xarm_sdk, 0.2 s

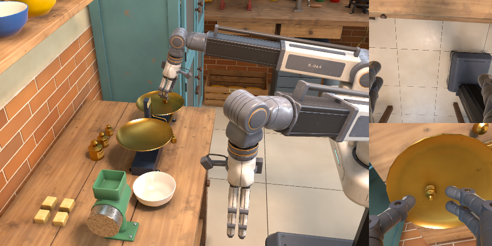R 764 -195 153, 22 -6 -97, 25 97 0, 40, tips 0 -29 146, 12 28 147, -12 28 147. L 462 520 284, 0 0 -100, 0 -100 0, 126, tips 0 75 145, 12 -74 147, -12 -74 147. Camera 479 1120 896, 14 -82 -55, -99 -15 -1
right.set_servo_cartesian([764.4, -195.3, 153.3, -179.9, 13.4, 165.3])
right.set_gripper_position(268)
right.move_thumb(0.0, -28.9, 145.7)
right.move_index(11.5, 27.6, 146.6)
right.move_middle(-11.5, 28.3, 147.1)
left.set_servo_cartesian([462.0, 519.8, 283.9, 180.0, 0.1, 0.0])
left.set_gripper_position(850)
left.move_thumb(0.0, 75.2, 145.4)
left.move_index(11.5, -74.1, 146.5)
left.move_middle(-11.5, -74.1, 146.5)

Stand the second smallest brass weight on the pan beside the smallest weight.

right.set_servo_cartesian([735.7, -169.2, 161.9, -179.3, 16.3, 169.9])
right.set_gripper_position(272)
right.move_thumb(0.0, -29.1, 145.7)
right.move_index(11.5, 28.4, 146.3)
right.move_middle(-11.5, 28.5, 147.1)
left.set_servo_cartesian([462.1, 519.9, 283.8, 180.0, 0.1, 0.0])
